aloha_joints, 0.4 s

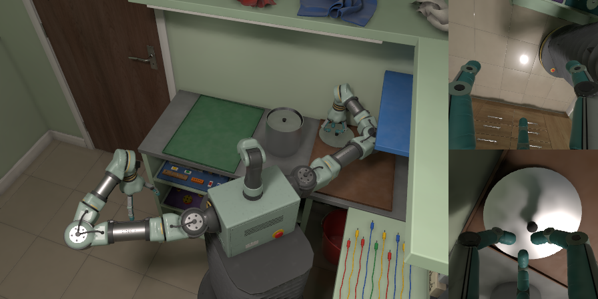R joints 102 85 -97 81 -128 116 -8, 380 -628 38, 0 1 -100, -82 58 0, 27, tips 0 -21 132, 19 11 132, -19 11 132. L joints 118 80 -89 132 -118 137 -85, 294 368 143, 0 0 -100, 0 -100 0, 142, tips 0 82 147, 71 -41 147, -71 -41 147. Torso joints 236. Base. Camera -634 352 1351, 63 -25 -74, -39 -92 -3
[2.054, 1.395, -1.549, 2.309, -2.063, 2.389, -1.491, 1.00, 0.000, 0.082, 0.147, 0.071, -0.041, 0.147, -0.071, -0.041, 0.147, 1.787, 1.480, -1.700, 1.407, -2.239, 2.030, -0.136, 0.19, 0.000, -0.021, 0.132, 0.019, 0.011, 0.132, -0.019, 0.011, 0.132, 0.236, 0.000, 0.000, 0.000]

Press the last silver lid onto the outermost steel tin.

[2.053, 1.394, -1.549, 2.309, -2.063, 2.388, -1.491, 1.00, 0.000, 0.082, 0.147, 0.071, -0.041, 0.147, -0.071, -0.041, 0.147, 1.800, 1.517, -1.694, 1.394, -2.269, 2.062, -0.204, 0.19, 0.000, -0.021, 0.132, 0.019, 0.011, 0.133, -0.019, 0.011, 0.133, 0.236, 0.000, 0.000, 0.000]
